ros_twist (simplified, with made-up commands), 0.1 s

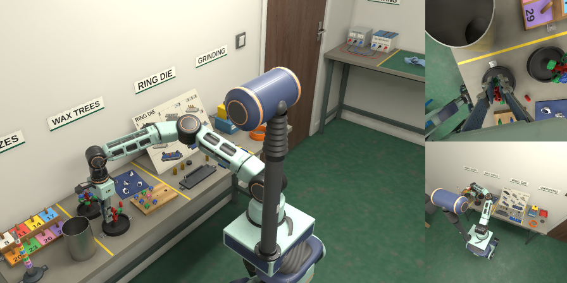R 511 395 79, 0 5 -100, 100 2 0, 13. Base. Camera -562 857 1135, 59 -59 -55, -72 -69 -3

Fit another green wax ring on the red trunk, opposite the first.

twist: {linear: {x: 0.000, y: 0.000, z: 0.000}, angular: {x: 0.00, y: 0.00, z: 0.00}}
gripper: {position: 0.012}
cmd_vel: {linear: {x: 0.000, y: 0.000}, angular: {z: 0.00}}
